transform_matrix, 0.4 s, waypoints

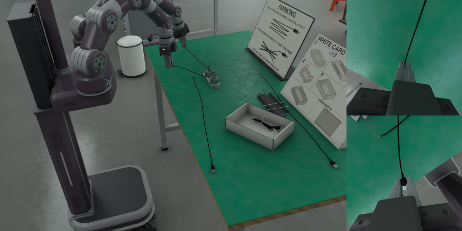R 432 139 84, 5 4 -100, -52 -85 -6, 14. L 597 452 38, 22 11 -97, -95 -17 -24, 2. Base. Camera 110 -1386 838, 17 81 -56, 97 -25 -7
right matrix: 0.855 -0.516 0.045 0.432 -0.518 -0.855 0.039 0.139 0.019 -0.057 -0.998 0.084; gripper: 0.014
left matrix: 0.195 -0.955 0.224 0.597 -0.979 -0.174 0.109 0.452 -0.065 -0.241 -0.968 0.038; gripper: 0.002
base: 0.000 0.000 0.000

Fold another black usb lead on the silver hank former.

right matrix: 0.495 -0.822 0.283 0.539 -0.866 -0.441 0.234 0.198 -0.068 -0.361 -0.930 0.142; gripper: 0.000
left matrix: 0.190 -0.954 0.230 0.597 -0.979 -0.167 0.114 0.452 -0.071 -0.247 -0.966 0.038; gripper: 0.000
